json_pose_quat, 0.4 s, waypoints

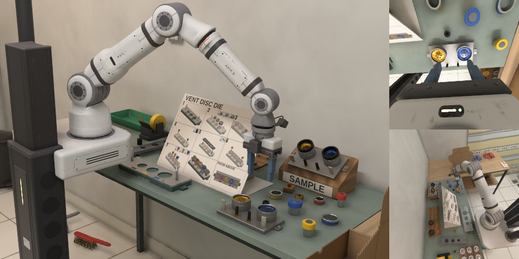R 287 -578 148, 0 0 -100, 4 -100 0, 63. Base. Camera -839 -1476 740, 65 69 -30, 73 -68 2
{"arm": {"position": [0.287, -0.578, 0.148], "rotation": [0.002, -1.000, -0.018, 0.001], "gripper": 0.063}, "base": [0.000, 0.000, 0.000]}

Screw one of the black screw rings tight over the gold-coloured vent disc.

{"arm": {"position": [0.369, -0.479, 0.228], "rotation": [0.002, -1.000, -0.022, 0.001], "gripper": 0.070}}
